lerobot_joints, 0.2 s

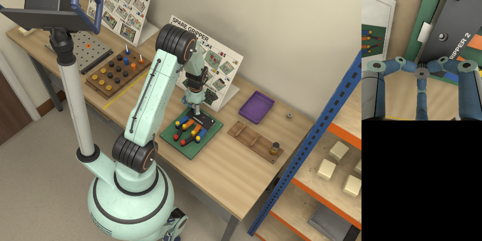R joints -10 32 117 -3 24 -159, 410 76 43, 0 0 -100, -99 15 0, 21, tips 0 -18 132, 16 9 132, -16 9 131. Torso joints 286. Base. Camera -339 -455 1322, 43 35 -83, 64 -77 0
{"j1.pos": -10.0, "j2.pos": 32.0, "j3.pos": 117.1, "j4.pos": -3.0, "j5.pos": 24.0, "j6.pos": -158.5, "grip.pos": 15, "thumb_x.pos": 0.0, "thumb_y.pos": -18.2, "thumb_z.pos": 131.7, "index_x.pos": 15.9, "index_y.pos": 8.9, "index_z.pos": 131.8, "middle_x.pos": -15.9, "middle_y.pos": 9.2, "middle_z.pos": 131.3, "t1.pos": 286.4, "forward.pos": 0.0, "left.pos": 0.0, "turn_left.pos": 0.0}

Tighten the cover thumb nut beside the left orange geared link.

{"j1.pos": -9.9, "j2.pos": 32.1, "j3.pos": 117.1, "j4.pos": -2.8, "j5.pos": 23.9, "j6.pos": -134.2, "grip.pos": 4, "thumb_x.pos": 0.0, "thumb_y.pos": -12.7, "thumb_z.pos": 128.8, "index_x.pos": 7.2, "index_y.pos": 4.1, "index_z.pos": 126.2, "middle_x.pos": -8.2, "middle_y.pos": 4.4, "middle_z.pos": 126.7, "t1.pos": 286.5, "forward.pos": -0.1, "left.pos": 0.2, "turn_left.pos": 0.0}
